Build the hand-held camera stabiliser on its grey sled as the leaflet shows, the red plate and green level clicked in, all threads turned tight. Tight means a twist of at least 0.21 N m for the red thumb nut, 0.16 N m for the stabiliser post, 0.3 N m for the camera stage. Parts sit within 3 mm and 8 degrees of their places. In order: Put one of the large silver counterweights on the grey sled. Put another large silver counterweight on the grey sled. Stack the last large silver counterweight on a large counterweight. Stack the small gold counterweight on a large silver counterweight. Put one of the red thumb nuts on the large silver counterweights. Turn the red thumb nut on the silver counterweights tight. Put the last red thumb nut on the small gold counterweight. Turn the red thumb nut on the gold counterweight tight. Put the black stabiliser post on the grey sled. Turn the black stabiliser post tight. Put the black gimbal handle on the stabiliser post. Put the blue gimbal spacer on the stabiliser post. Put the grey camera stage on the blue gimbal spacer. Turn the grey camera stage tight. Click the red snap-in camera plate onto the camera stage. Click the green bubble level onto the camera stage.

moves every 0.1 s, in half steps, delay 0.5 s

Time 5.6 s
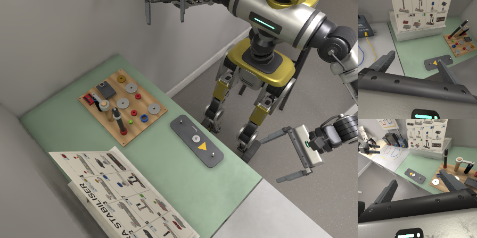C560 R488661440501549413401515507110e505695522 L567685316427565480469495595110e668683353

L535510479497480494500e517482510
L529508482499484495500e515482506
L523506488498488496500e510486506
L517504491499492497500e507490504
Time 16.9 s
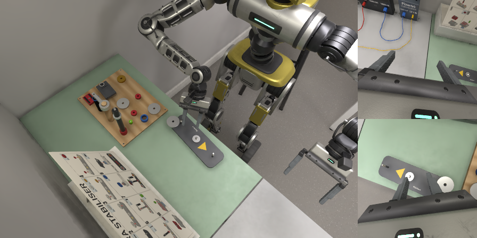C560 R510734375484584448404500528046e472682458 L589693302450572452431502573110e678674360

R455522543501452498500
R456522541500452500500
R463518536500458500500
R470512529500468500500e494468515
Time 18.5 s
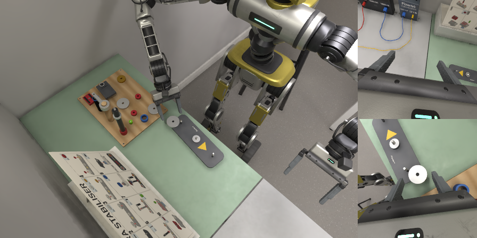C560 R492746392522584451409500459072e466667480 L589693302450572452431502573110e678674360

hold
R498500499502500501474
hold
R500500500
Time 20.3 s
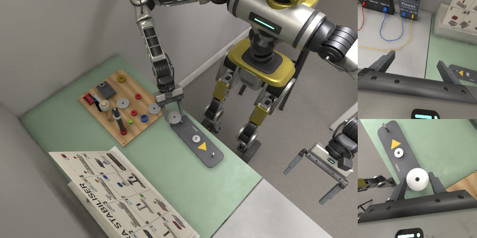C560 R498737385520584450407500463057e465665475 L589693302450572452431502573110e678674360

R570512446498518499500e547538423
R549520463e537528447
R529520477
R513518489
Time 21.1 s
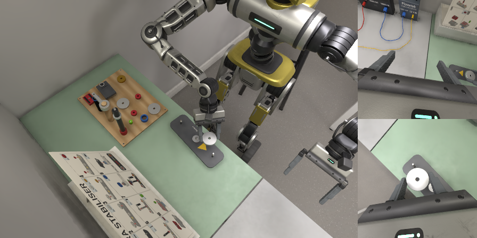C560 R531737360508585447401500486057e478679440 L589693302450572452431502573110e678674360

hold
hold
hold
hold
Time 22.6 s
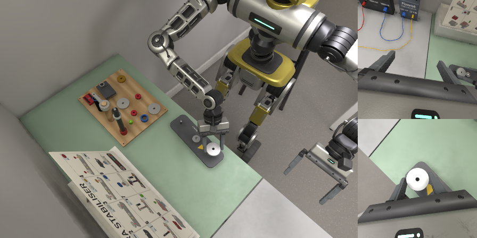C560 R533741350507585447401500486057e484681434 L589693302450572452431501573110e678674360

R500518500
R500524500
R502522501
R499512502
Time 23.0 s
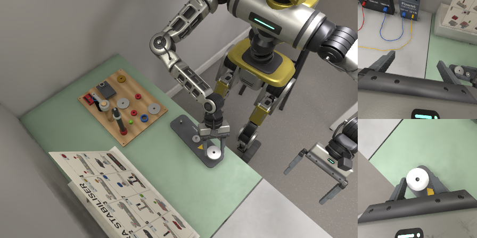C560 R534742348507584447401500486057e485682433 L589693302450572452431502573110e678674360

hold
hold
R500514500
R500528500
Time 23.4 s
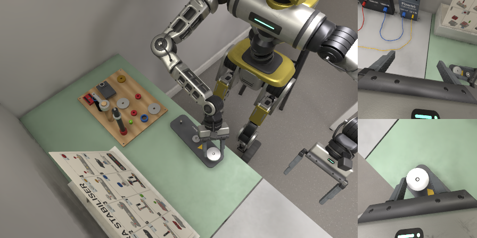C560 R534747348507585447401500486057e486684433 L589693302450572452431502573110e678674360

R502522501
R500506500
hold
hold
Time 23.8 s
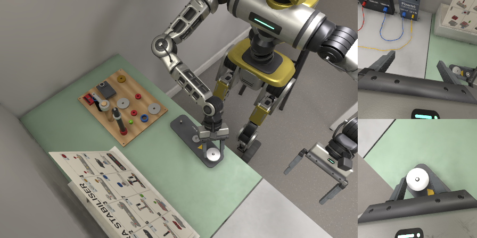C560 R533748348507584447401500486057e486685433 L589693302450572452431502573110e678674360

R500500500500500500513
hold
hold
hold
hold
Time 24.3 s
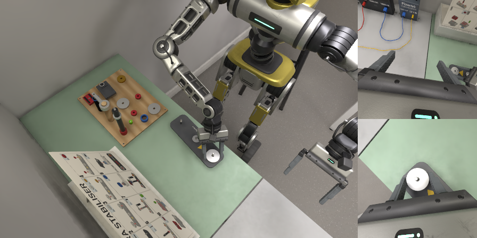C560 R534751348507584447401500486057e487686433 L589693302450572452431502573110e678674360

hold
R500474500e490482497
R497448501500500500503
R485440510500502500500
R470448524500508500500
R440462544500518500500
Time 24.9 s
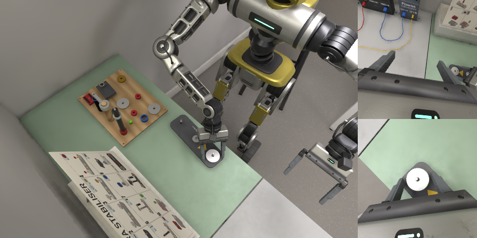C560 R534751348507584447401500486070e487686433 L589693302450572452431502573110e678674360

R414476561500528500500
R401490572500532500500e451486585
R398500577500532500500e457484591
R396502576502532501500e465484593
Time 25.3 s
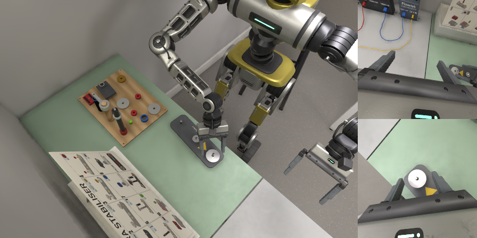C560 R530740351506584447401500489073e482681435 L589693302450572452431501573110e678674360

R397502579502532501500e473484595
R395502578500532500500e480482595
R397502579501534498500e486478593
R398502577500534500500e491474587
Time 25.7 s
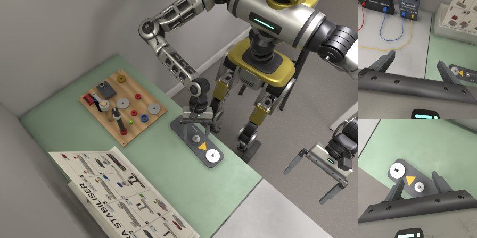C560 R510736366494584446401500511073e472678453 L589693302450572452431501573110e678674360

R396502576502532501500
R397502579502532501500
R397500579500532500500
R396502581500532500500
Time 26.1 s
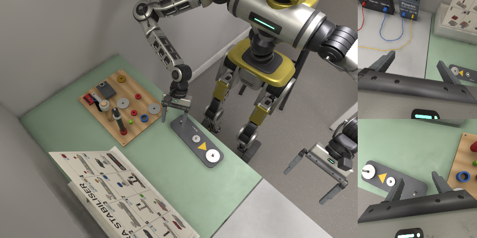C560 R488737383482585450406500535073e467673474 L589693302450572452431501573110e678674360

R394504580500532500500
R401510568500532500500
R415516552500528500500e503484518
R441522531502518501500e499494502
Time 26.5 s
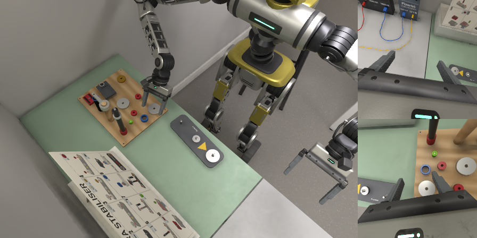C560 R465737400470585456418500557073e468668492 L589693302450572452431501573110e678674360

R464522511
R482520499
R491514495
hold
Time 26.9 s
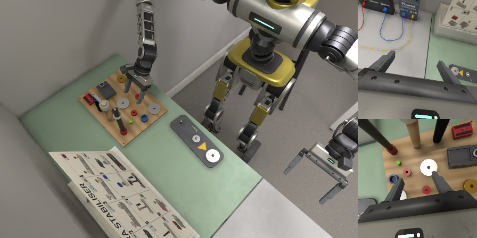C560 R444739415461585464433501574073e470663501 L589693302450572452431501573110e678674360

R500502500
hold
hold
R491518492
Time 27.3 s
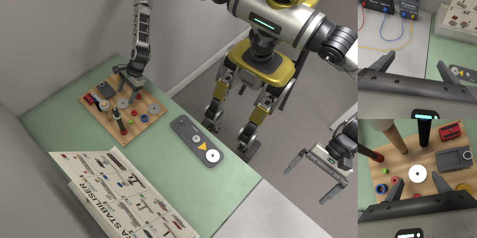C560 R439743416460585466435500576073e469664499 L589693302450572452431502573110e678674360

R484536484
R484538484
R488530489
R492516493
hold
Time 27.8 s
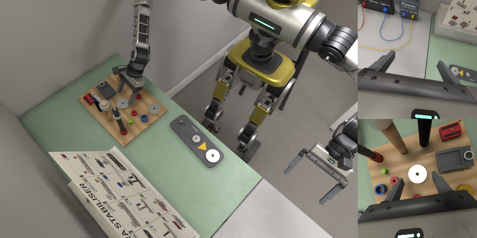C560 R439744416459585466435500576073e469665498 L589693302450572452431502573110e678674360

hold
R500498500500500500473
hold
R500500500
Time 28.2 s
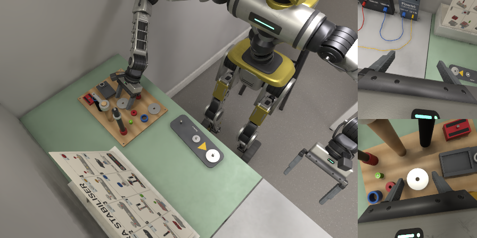C560 R435751413459585466435500576073e469669493 L589693302450572452431502573110e678674360

hold
hold
hold
R505474499
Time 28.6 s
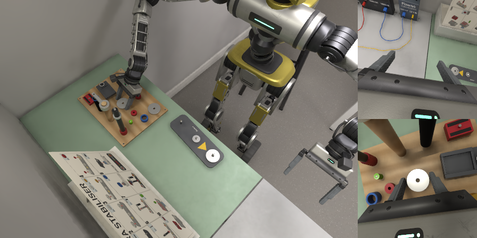C560 R435751413459585466435500576056e469669494 L589693302450572452431502573110e678674360

R515448497500498500500
R541440489500484500500
R573452482500468500500
R602466475500460500500
R622478473500456500500e500492504
R628486470498454499500
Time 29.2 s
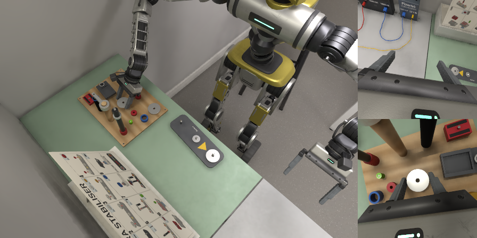C560 R437746413460585465435500576056e468667495 L589693302450572452431502573110e678674360

R626486469498454499500
R630488471501454498500
R629490472501454498500
R618498475500456500500e493516464
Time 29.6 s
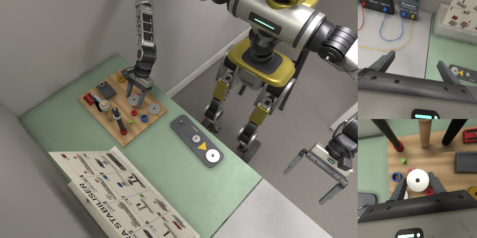C560 R457738408470585456416499555056e469664499 L589693302450572452431502573110e678674360

R600508479500462500500e494518458
R570514482498476499500
R542520487
R520518493
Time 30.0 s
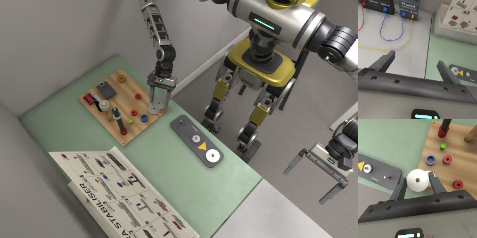C560 R485735401488585449403500523056e468667494 L589693302450572452431502573110e678674360

R508512498
R503506499
R502502501
hold
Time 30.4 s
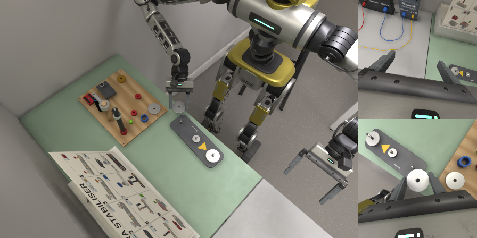C560 R501739397498585447400500504056e468671487 L589693302450572452431502573110e678674360

hold
hold
hold
hold
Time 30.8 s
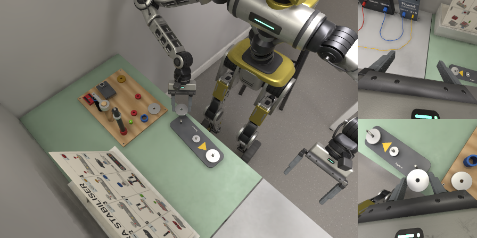C560 R502740397498585447400500505056e468673486 L589693302450572452431502573110e678674360

hold
R500502477
R497504457
R498504455
R498502467
R500500477
R499500486
hold
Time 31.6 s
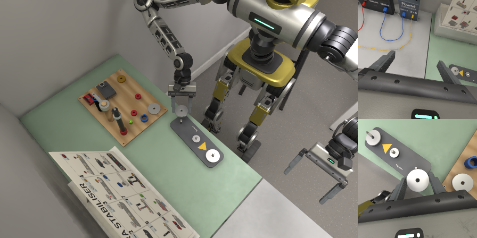C560 R502741393498585447400500505056e468674481 L589693302450572452431502573110e678674360

R499500497
R500508500
R500518500
R500524500
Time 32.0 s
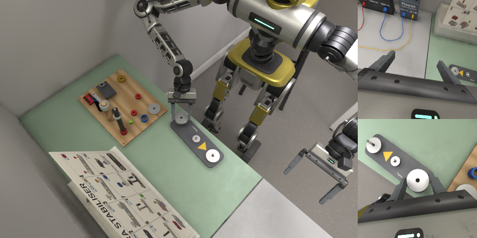C560 R502742387498585447400500505056e468676476 L589693302450572452431502573110e678674360

R502522501e501502494
R502512501e500500496
hold
hold
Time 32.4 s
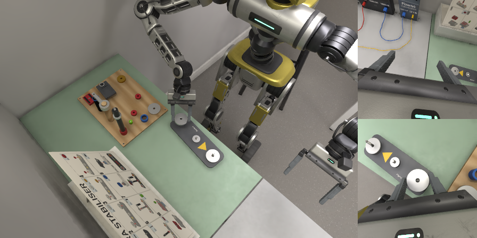C560 R502744387498585447400500505056e468677476 L589693302450572452431502573110e678674360

hold
R500514500
R500528500
R500522500
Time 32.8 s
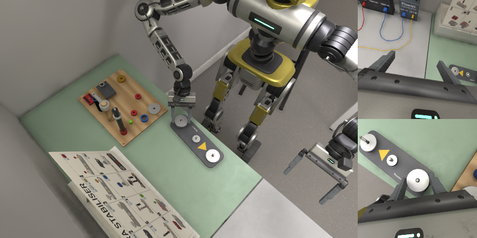C560 R502747387498585447400500505056e469678475 L589693302450572452431502573110e678674360

hold
hold
R500500500500500500514
hold
hold
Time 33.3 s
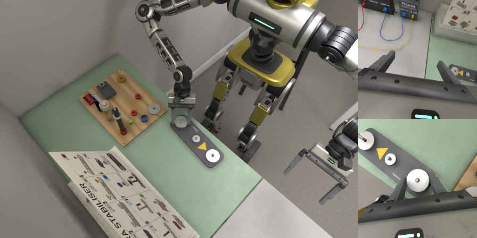C560 R502751387498585447400500505056e470680475 L589693302450572452431502573110e678674360

hold
hold
hold
R500478500
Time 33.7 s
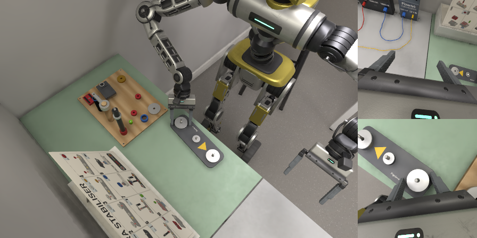C560 R502751387498585447400500505070e470680475 L589693302450572452431502573110e678674360

R499454502
R492444509
R479448520502504501500
R459460539500514500500
R438474559500522500500e497460570
R421490577500526500500
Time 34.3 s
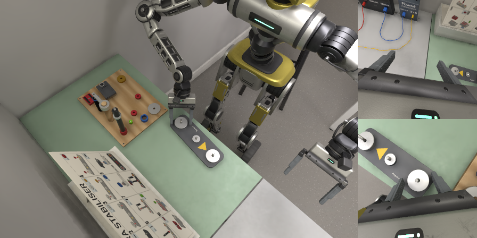C560 R502746387498584447400500505070e469678476 L589693302450572452431502573110e678674360

R412500581500528500500
R421512570500526500500
R434520550500522500500
R457524523500514500500
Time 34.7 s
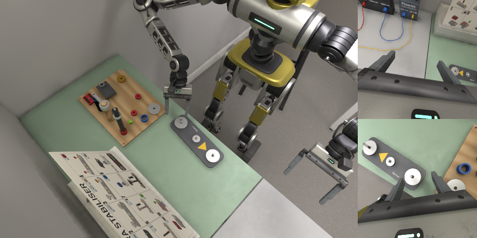C560 R493737395492585447401500514070e467670486 L589693302450572452431501573110e678674360

R476524505
R489518496
R496512495
R498506496
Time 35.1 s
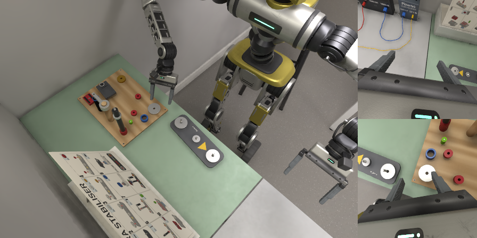C560 R477739410483585449405500532070e470664502 L589693302450572452431501573110e678674360

hold
R500500500
hold
hold
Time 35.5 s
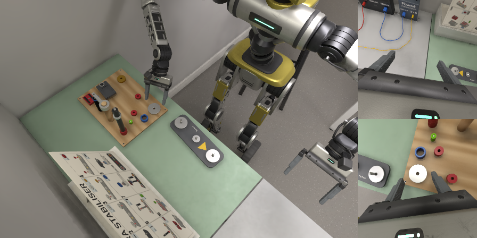C560 R473743410482585450406500535070e470665501 L589693302450572452431501573110e678674360

R497518489
R492536477
R492538477
R494530483e495514476
R496516491e496504486
hold
